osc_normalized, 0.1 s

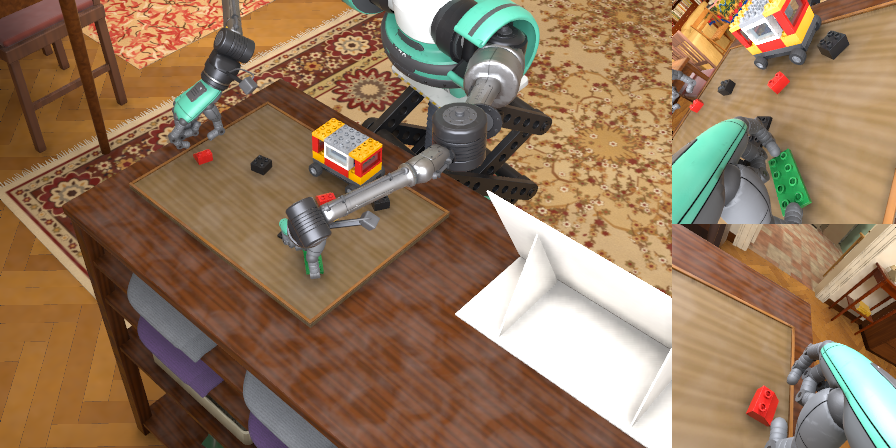R 632 -65 864, 1 0 -100, 100 -9 1, 23, tips 16 20 107, 16 74 108, 6 43 74, -10 40 66, -21 39 60. L 607 321 841, 1 0 -100, 46 89 1, 35, tips 15 -12 111, 16 -82 112, 7 -44 66, -10 -42 58, -22 -41 53. Base. Camera 1163 1217 1969, -40 -59 -70, -82 57 -1

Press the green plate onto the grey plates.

[0.000, 0.000, 0.000, 0.000, 0.000, 0.000, 0.51, 0.000, 0.000, 0.000, 0.000, 0.000, 0.000, 0.000, 0.000, 0.000, 0.000, 0.000, 0.000, 0.000, 0.000, 0.000, -0.064, -0.055, 0.069, 0.004, -0.003, 0.056, 0.57, 0.000, 0.000, 0.000, 0.000, 0.000, 0.000, 0.000, 0.000, 0.000, 0.000, 0.000, 0.000, 0.000, 0.000, 0.000, 0.000, 0.000, 0.000]
